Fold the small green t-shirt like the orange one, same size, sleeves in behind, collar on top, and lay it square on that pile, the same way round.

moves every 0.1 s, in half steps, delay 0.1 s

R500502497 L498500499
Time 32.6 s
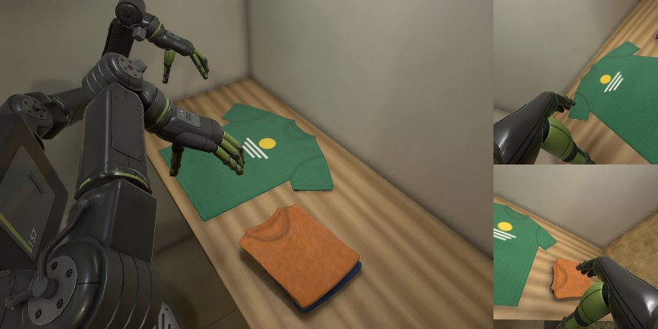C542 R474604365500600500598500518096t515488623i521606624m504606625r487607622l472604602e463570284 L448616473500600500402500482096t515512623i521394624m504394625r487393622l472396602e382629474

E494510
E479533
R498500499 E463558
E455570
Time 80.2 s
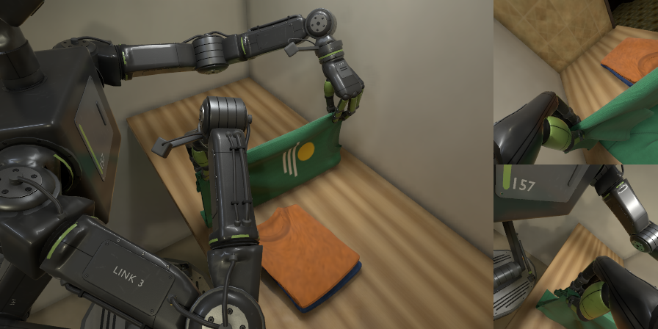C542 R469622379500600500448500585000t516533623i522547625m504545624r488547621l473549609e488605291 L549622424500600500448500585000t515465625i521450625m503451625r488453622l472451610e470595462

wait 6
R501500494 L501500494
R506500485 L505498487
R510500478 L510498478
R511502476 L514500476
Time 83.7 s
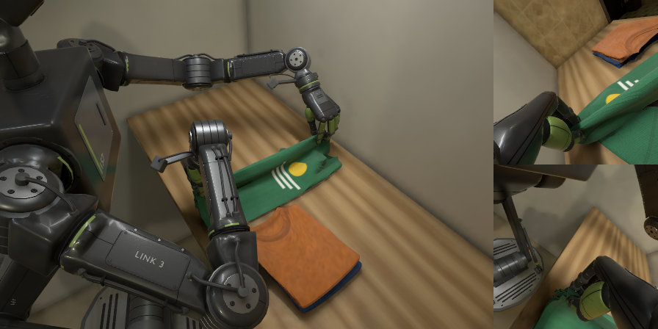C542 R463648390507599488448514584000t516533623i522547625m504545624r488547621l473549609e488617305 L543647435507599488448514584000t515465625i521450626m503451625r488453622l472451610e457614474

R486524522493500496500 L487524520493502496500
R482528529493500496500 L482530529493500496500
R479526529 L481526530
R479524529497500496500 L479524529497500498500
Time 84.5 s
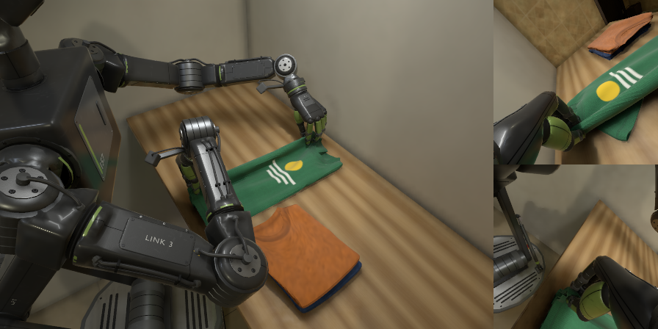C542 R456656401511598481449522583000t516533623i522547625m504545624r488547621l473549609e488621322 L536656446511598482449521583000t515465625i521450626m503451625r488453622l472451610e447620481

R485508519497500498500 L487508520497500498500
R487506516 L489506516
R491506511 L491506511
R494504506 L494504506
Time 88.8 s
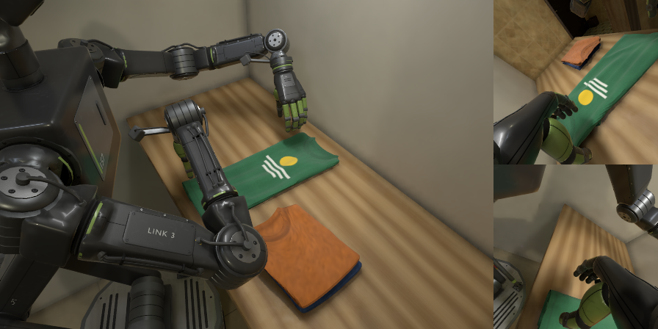C542 R454644411503600493477507597069t515505625i521589626m504588625r487589622l472591608e488620326 L519644455503600493477507597068t515495624i521412625m504411625r487411622l472409608e444612488

R535496499503534499500 L458496497502534501500
R536498497503534499500 L458498497502534501500
R537500500503534499500 L455500498502534501500
R538502501503534499500 L454500497502534501500
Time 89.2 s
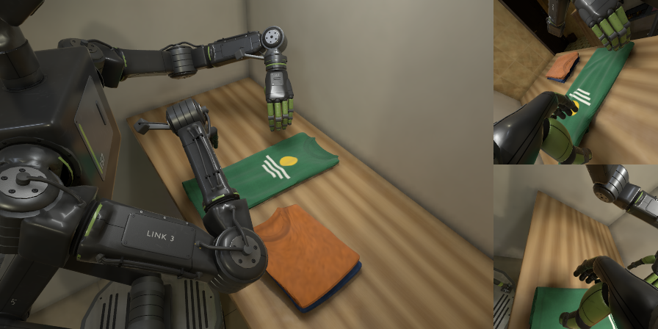C542 R463643412501600494505506600069t515505625i521589626m504588625r487589622l472591608e488621323 L509643454502600494505506600068t515495624i521412625m504411625r487411622l472409608e442612490

R540502502501534498500 L456500496503536499500e493494508
R541502500501536498500 L456502496503536499500
R540500502503536499500 L457500499503534502500
R540502502503536499500 L458500497503534502500e495490509
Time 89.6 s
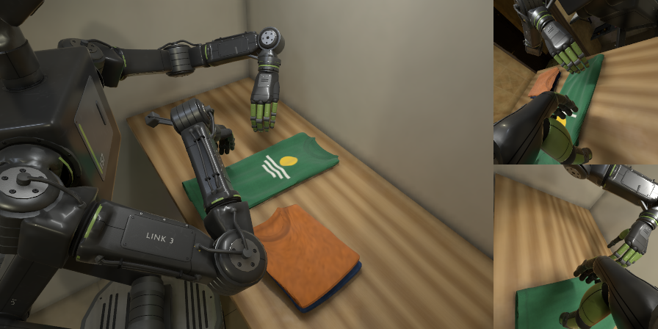C542 R470643413501600495528504596069t515505625i521589626m504588625r487589622l472591608e488621323 L501643454502600495528504596068t515495624i521412625m504411625r487411622l472409608e441612491

R541502505503534499500 L461500496503536499500e495480513
R540500506503534499500 L460500498502536501500e495476513
R539500508501532498500 L463500497502534501500e496476511
R536502509501532498500 L465502497502532501500e494480510
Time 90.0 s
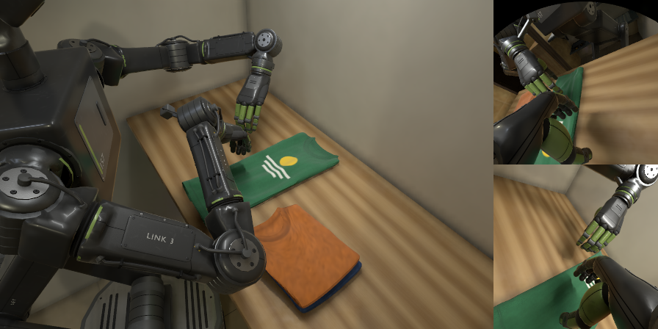C542 R480643414500600498552502586069t515505625i521589626m504588625r487589622l472591608e487622324 L492643454500600497552502585068t515495624i521412625m504411625r487411622l472409608e440608494

R535502511503532499500 L467502498503530499500e497480510
R534502512503530499500 L471500498503530499500e498478508
R532502513500528500500 L473500499502528501500e502478505
R530500517501526498500 L485500498502526501500e508474502
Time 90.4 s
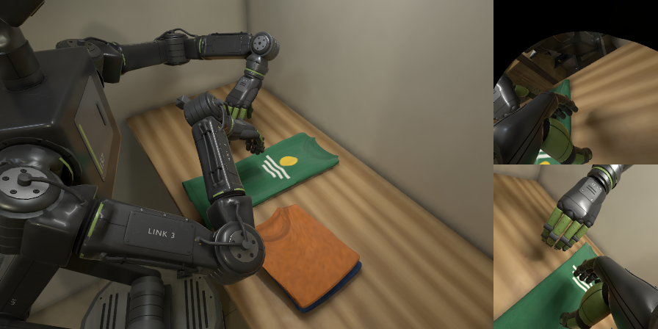C542 R489643417500600499572501569069t515505625i521589626m504588625r487589622l472591608e487622330 L485643453500600499572500569068t515495624i521412625m504411625r487411622l472409608e439602496

R528500520501526498500 L494500499502524501500e513476498
R523500520503524499500 L499498497502522501500e517478494
R521502521503520499500 L499500497501520498500e514478496
R520502522 L498500499501512498500
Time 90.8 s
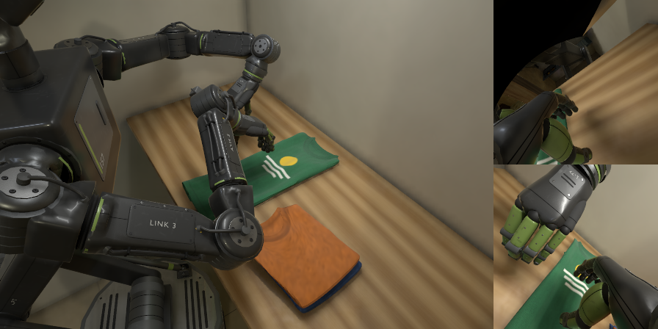C542 R494643422500600500584500555069t515505625i521589626m504588625r487589622l472591608e486622337 L483643453500600500583500555068t515495624i521412625m504411625r487411622l472409608e442597496

R516500525 L498500499
R511500525
R508500523500500500500
R505500512
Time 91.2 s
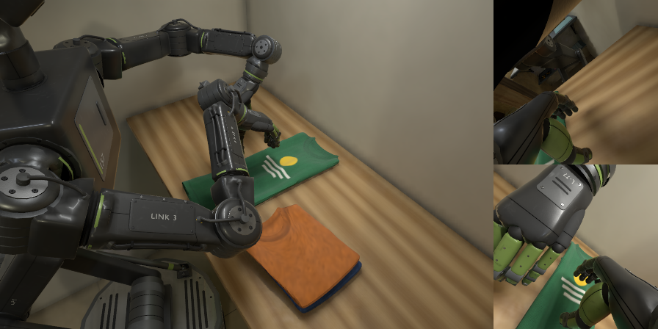C542 R498643427500600500585500552069t515505625i521589626m504588625r487589622l472591608e486620341 L484643453500600500585500552068t515495624i521412625m504411625r487411622l472409608e442597496

R501500503
hold
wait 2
B500499500
B503491500
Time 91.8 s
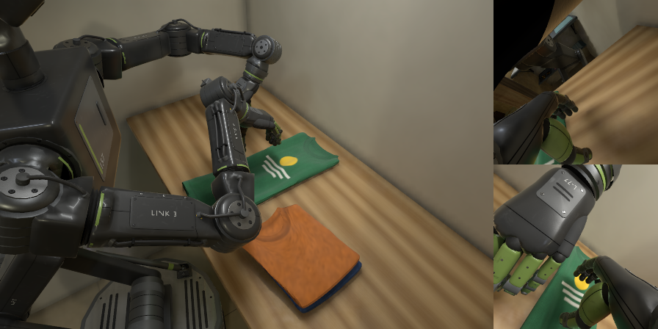C542 R498643429500600500585500552069t515505625i521589626m504588625r487589622l472591608e486620342 L484643453500600500585500552068t515495624i521412625m504411625r487411622l472409608e442597495

B507477500
B511462501
B514454501
B514454501
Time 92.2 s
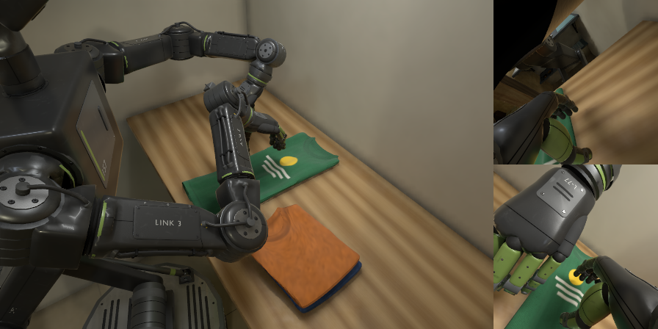C542 R502643421500600500585500552069t515505625i521589626m504588625r487589622l472591608e490620333 L487643446500600500585500552068t515495624i521412625m504411625r487411622l472409608e446597487

B511462500
B507475500
hold
hold
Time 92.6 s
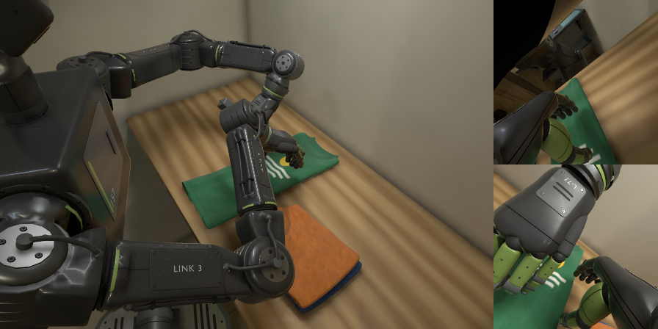C542 R511643405500600500585500553069t515505625i521589626m504588625r487589622l472591608e498620319 L496643429500600501585500552068t515495624i521412625m504411625r487411622l472409608e454597472

hold
hold
hold
hold
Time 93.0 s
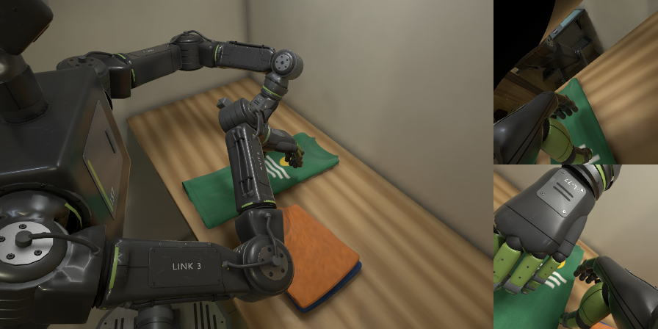C542 R510643406500600500585500553069t515505625i521589626m504588625r487589622l472591608e498620319 L495643431500600500585500553068t515495624i521412625m504411625r487411622l472409608e454597472

hold
hold
R497510496501500498500 L497510496499500502500
R498520495502500497500 L498520495e504500497
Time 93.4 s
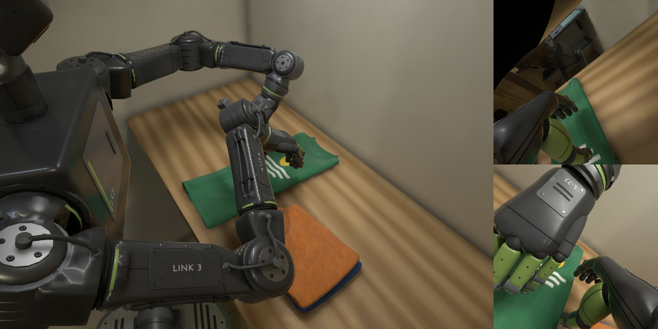C542 R510643405500600500585500553069t515505625i521589626m504588625r487589622l472591608e498620319 L495643430500600500585500553068t515495624i521412625m504411625r487411622l472409608e454597472

R498528495 L500530496499500502500e506496497
R499532497 L499534497e504500497
R498538499 L498538499
R498540499 L498538499
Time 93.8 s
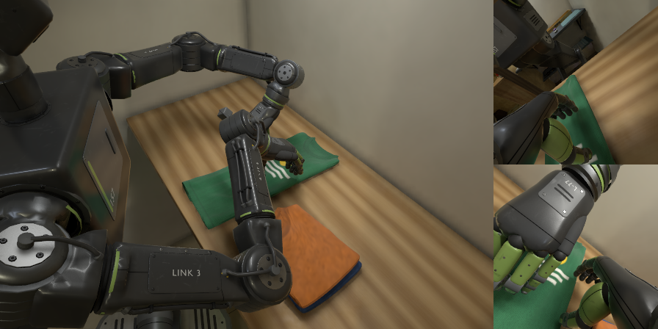C542 R511649405501600501585499553069t515505625i521589626m504588625r487589622l472591608e497623317 L495650430499600499585501553068t515495624i521412625m504411625r487411622l472409608e454597472

R499538497 L498536499
R499534497 L499534497
R497528496 L499526497
R498520499 L498520499
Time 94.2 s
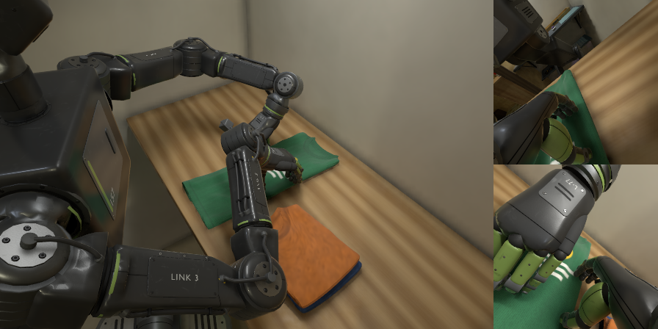C542 R511657405501600501585499553069t515505625i521589626m504588625r487589622l472591608e495626315 L496657429499600499585502553068t515495624i521412625m504411625r487411622l472409608e454600471

R498514499 L498516499
R498512499 L498512499
R498510499 L498508499
R498508499 L498506499
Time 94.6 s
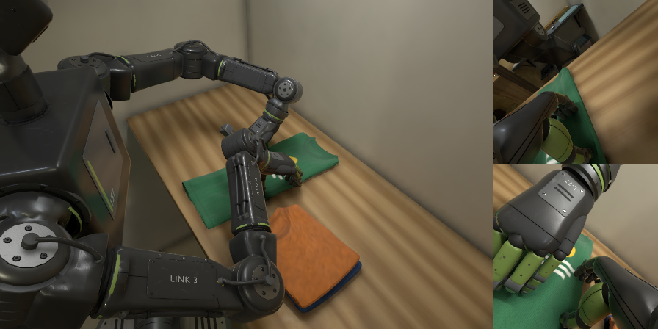C542 R511660405501600501585498553069t515505625i521589626m504588625r487589622l472591608e494628315 L495660430499600499585501553068t515495624i521412625m504411625r487411622l472409608e454602470

hold
Rm501501500
Li500499500
hold
Rt501504500i500496500m500495500r500495500l500493501 L498504499t500495500i500505500m500505500r500505500l500507501
Rl500492501 Ll500508501
R500508500i500496500m500495500r500495500 L497506498t500495500i500505500m500505500r500505500l500507501
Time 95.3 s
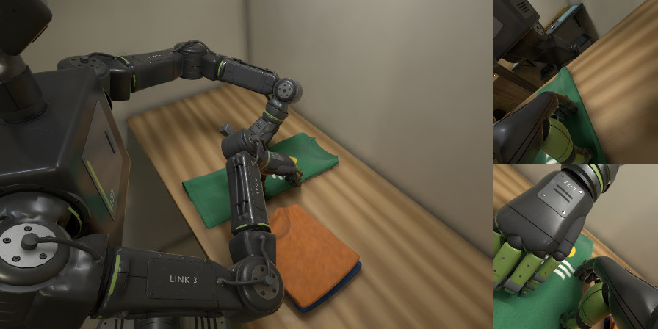C542 R511660405501600501585498553067t515505624i521587626m504586625r487587622l472586609e494628315 L495661430499600499585501553065t515494624i521414625m504413625r487414622l472413609e454602470

Rt500505500i500496500m500495500r500495500l500495500 Lt500495500i500505500m500505500r500505500l500505500
R503506499i500496500m500495500r500495500l500496500 L497506498t500495500i500505500m500505500r500505500l500505500
Ri500496500m500495500r500495500l500496500 L497506498t500495500i500505500m500505500r500505500
R502508501t500505500i500495500m500495500r500495500l500495500 L497506498t500495500i500505500m500505500r500505500l500505500
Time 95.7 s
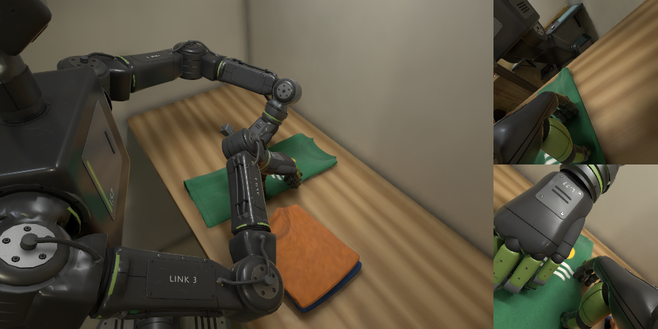C542 R511660405501600501585498553061t515506624i521583626m504582625r488581622l472580609e494628315 L495661429499600499585501553057t515490624i521419625m504418625r487419622l472420609e454602470

Rt500505500i500495500m500495500r500495500 L497506498t500495500i500505500m500505500r500505500l500505500
R503506499t501506500i500495500m500495500r500495500l501495500 Lt500495500i500505500m500505500r500505500l501505500
Rt501506500i500495500m500495500r500495500l501495500 L498506499t500495500i500505500m500505500r500505500l501505500
R503508499t501506500i500495500m500495500r500494500l500495500 L497506498t500495500i500505500m500504500r500505500l500505500
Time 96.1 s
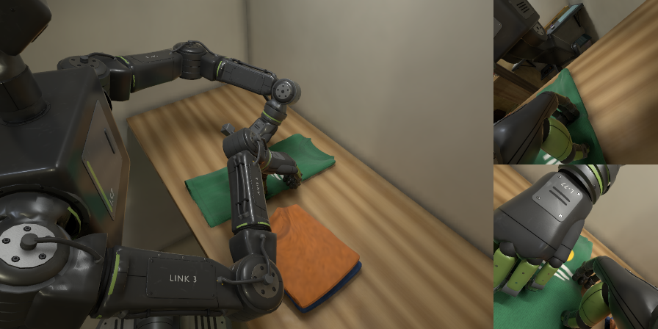C542 R511660406501600501585498553053t514509624i521578626m504576625r488575622l472575609e494628315 L494661429499600499585501553048t515486624i521423625m504423625r487425622l472426609e454602471

Rt500506500i500494500m500496500r500494500l500496500 Lt501495500i500505500m500504500r500505500l500505500
Rt500506500i500494500m500496500r500494500l500495500 Lt501495500i500505500m500504500r500505500l500505500
Rt500507500i500494500m500496500r500494500l500495500 Lt501495500i500505500m500504501r500505500l500505500
Ri500494499m500496500r500494500l500495500 Lt500494500i500506500m500504501r500505500l500505500
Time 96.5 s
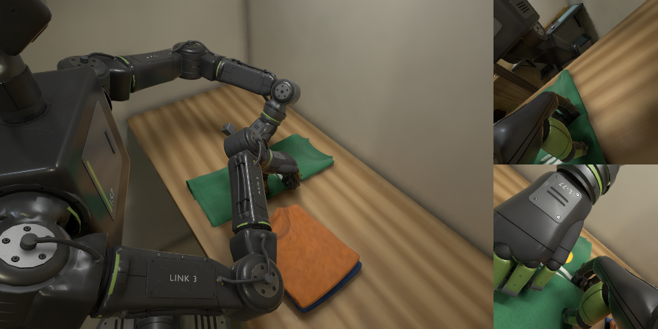C542 R512660406501600501585498553044t514513624i521571626m504571625r488567622l472569609e494628315 L494661429499600499585501553039t515482624i521429626m504428625r487432622l472432609e454602471

Rt501507500i500494499m500496500r500494500l500495500 Lt500494500i500506500m500505500r500505500l500505500
Rt501507500i500494500m500496500r500494500l500494500 Lt500494500i500506500m500505500r500505500l500505500
Rt501507500m500496500r500494500l500494500 Lt500494500i500506500m500505500r500505500l500505500
Rt500507500i500496500m500496500r500494500l500494500 Lt500493500i500506500m500505500r500505500l500506500
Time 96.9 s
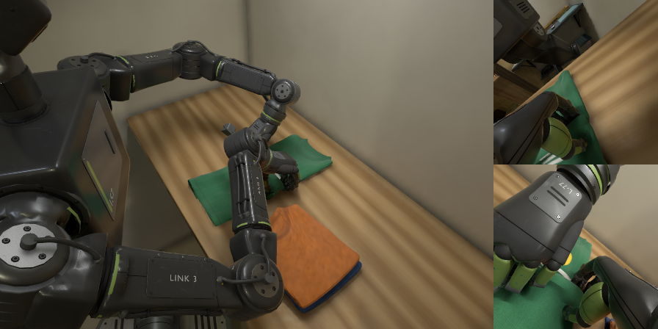C542 R512660406501600501585498553033t515517624i521565625m504566625r488560622l472562609e494628315 L494661429499600499585501553028t515477625i521435626m504434625r487438622l472439609e454602471

Rt500507500i500494500m500496501r500494500l500494500 Lt500493500i500507500m500505500r500506500l500506500
Rt500508500m500496501r500494500l500494500 Lt501493499i500507499m500505500r500506500l500506500
Rt500508500i500494500m500496500r500494499l500494500 Lt501492499i500507499m500505500r500506500l500506500
Rt500508500i500493500m500495500r500495499l501495500 Lt501492499i500507499m500505500r500506500l501505500
